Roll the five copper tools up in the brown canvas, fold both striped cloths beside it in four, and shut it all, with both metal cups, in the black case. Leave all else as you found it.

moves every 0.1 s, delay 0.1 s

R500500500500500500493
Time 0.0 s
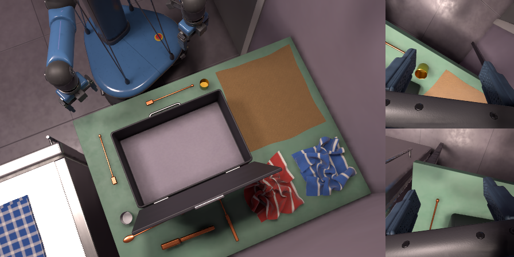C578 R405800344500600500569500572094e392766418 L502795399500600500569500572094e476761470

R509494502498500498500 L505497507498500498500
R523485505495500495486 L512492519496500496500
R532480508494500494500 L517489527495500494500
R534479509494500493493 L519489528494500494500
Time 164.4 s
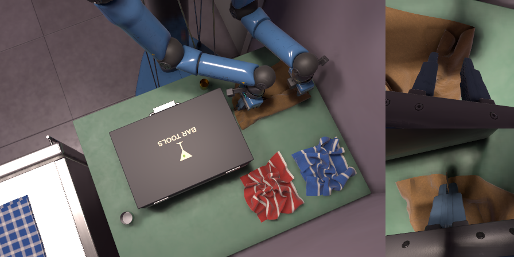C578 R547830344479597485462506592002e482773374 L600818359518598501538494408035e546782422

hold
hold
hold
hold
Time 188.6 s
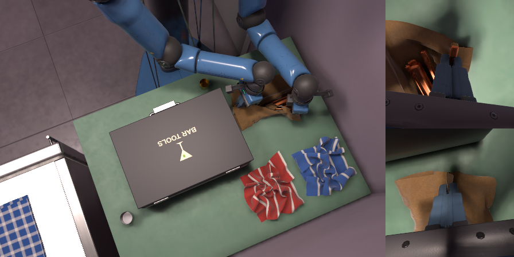C578 R546827345480597483462508592002e481774375 L599823339516599494488496401005e552780411

hold
hold
hold
hold
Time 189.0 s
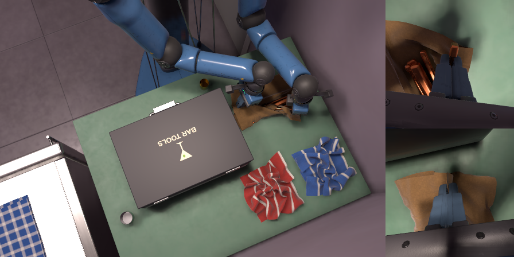C578 R546827345480597483462508592002e481774375 L599824339515599494488496401005e552780410

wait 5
R494514500
R494508501
R495502501
R496497501
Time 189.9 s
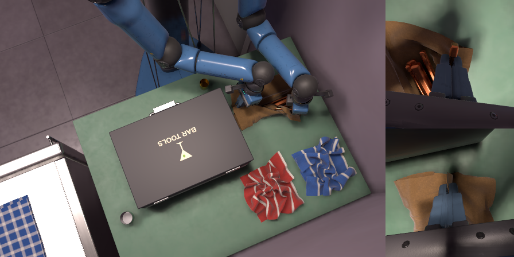C578 R545827346479597485462507592002e480774375 L599824339515599495488496401005e552781411

R497496501 L500500499
hold
hold
hold
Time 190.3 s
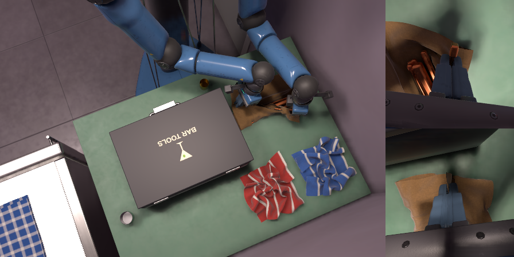C578 R544826346478596485462506592002e480774375 L599824338515599495488497401005e552780410

hold
R500500500 L500500500
R500500500
hold
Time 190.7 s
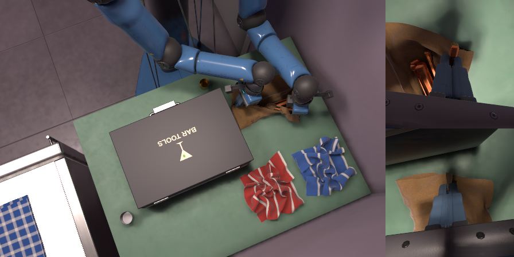C578 R544826346478596485462505592002e480774375 L599824338515599495488497401005e552780411

hold
hold
hold
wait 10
R500500494
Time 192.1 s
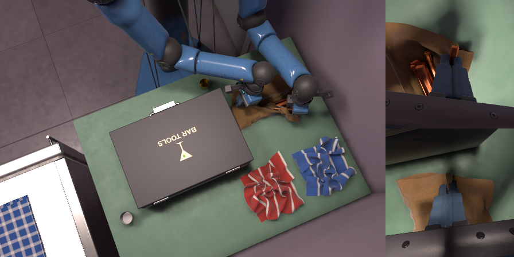C578 R544826346478596485462505592002e480774375 L599824338515599495488497401005e552780411

R500501488500500501500
R501501486500500502500
R501500486
R501500486499500501500
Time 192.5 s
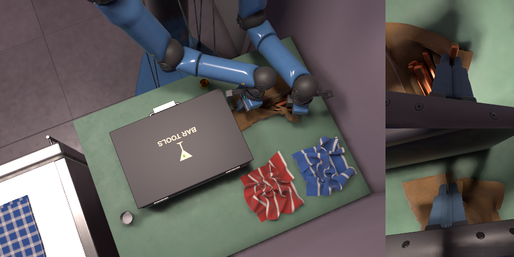C578 R545826340476596485462505592002e482773373 L599824338515599495488496401005e552780411

R501501487
R501504493499500501500
R500508498
R500510500
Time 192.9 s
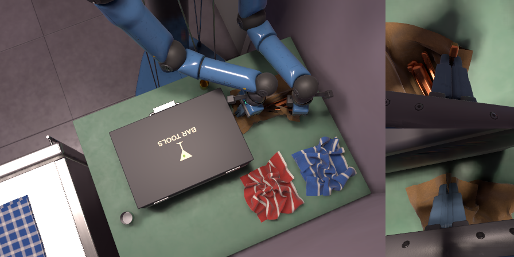C578 R545828336475595484462505592002e484772371 L599824338515599495488496401005e552780411

R500509500
R500506500
hold
hold
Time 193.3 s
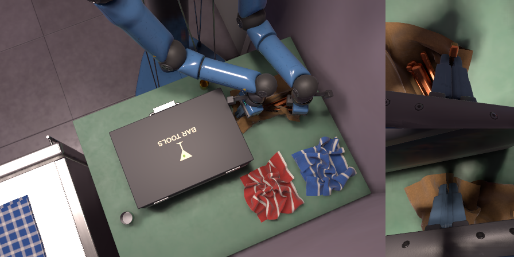C578 R545830336475596484462506592002e484772371 L599824339515599494489496401005e552780411

hold
hold
L503499499
L505498499500500499500
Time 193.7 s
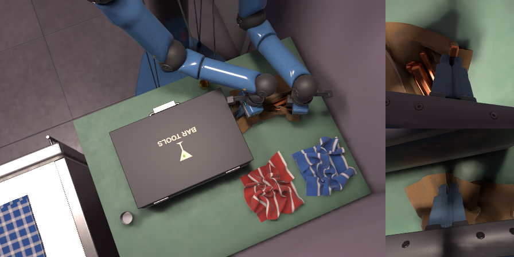C578 R545830336475596484462506592002e484772371 L599823338515599494489496401005e552780410

L506498499
L507498498
L507498498500499499500
L506497498
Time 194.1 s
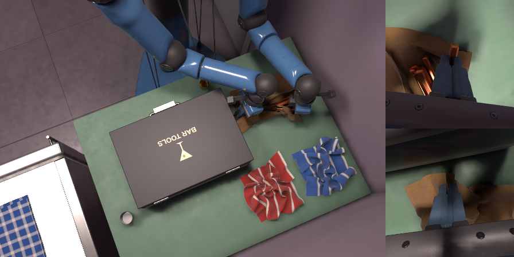C578 R545830336475596484462506592002e484772371 L602823338517598495488497401005e553780409

L506497499
L506498499499500499500
L506498500
L506497500500500499500
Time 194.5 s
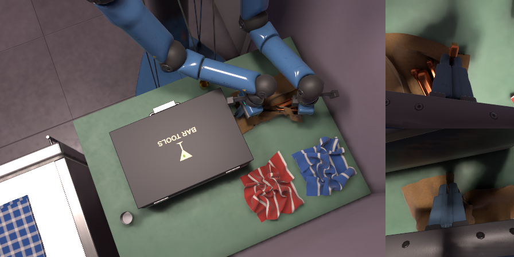C578 R545831336475596484462505592002e484772371 L604822338518598494489496401005e554780409

L506497499500500498500
L506498499
L506498500
L506498500500500499500
